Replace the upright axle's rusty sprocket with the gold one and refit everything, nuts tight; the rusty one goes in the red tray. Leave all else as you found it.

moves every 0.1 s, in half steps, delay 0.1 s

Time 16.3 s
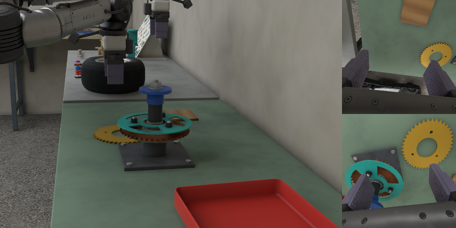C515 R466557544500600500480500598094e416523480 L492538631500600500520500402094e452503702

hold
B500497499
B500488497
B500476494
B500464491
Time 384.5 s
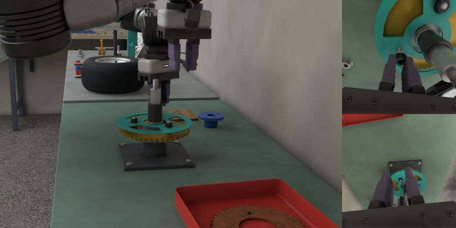C515 R509537477500600500405500470023e452511422 L496571539505600495425500434014e475521621

hold
L500502500
L500508500
L500510502
L500510502
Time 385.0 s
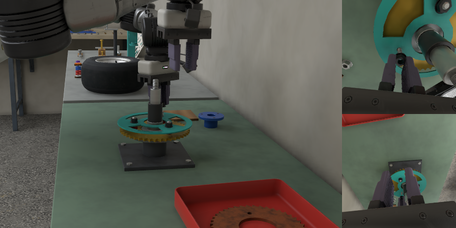C515 R509537477500600500405500470023e452511422 L496572539504600495425500434014e475521621

L500512500
L500512500
L500510500
L500510500
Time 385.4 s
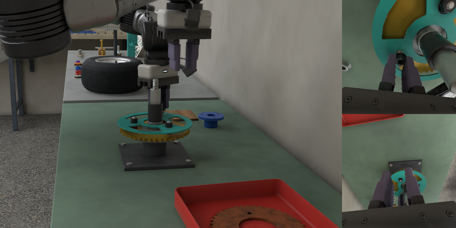C515 R509537477500600500405500470023e452511422 L496575539505600495425500434014e475523621

L500512500
L500512500
L500510500
L500506500
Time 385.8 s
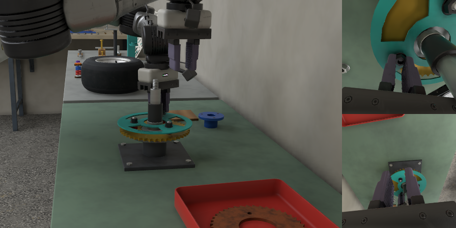C515 R509537477500600500405500470023e452511422 L496577539504600495425500434014e475524621

hold
hold
L504502504500548500500
L509500505500594500500
L511500505500608500500e504484502
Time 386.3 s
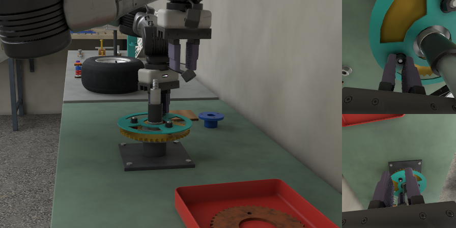C515 R509537477500600500405500470023e452511422 L497577540503600494411500454014e475524621

L510500503500610500500e504482500
L512500499500610498500
L512500497500610500500
L510500495500610500500
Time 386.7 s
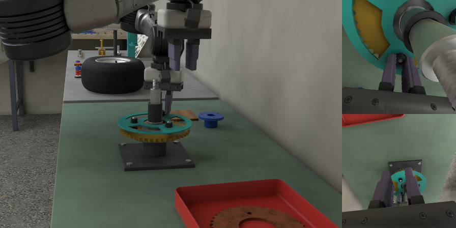C515 R509537477500600500405500470023e452511422 L499577540497600493406500535014e476521620

L509500493500610498500
L507500491500610498500e503492476
L505500491500602500510e503488476
L503500494500564500509
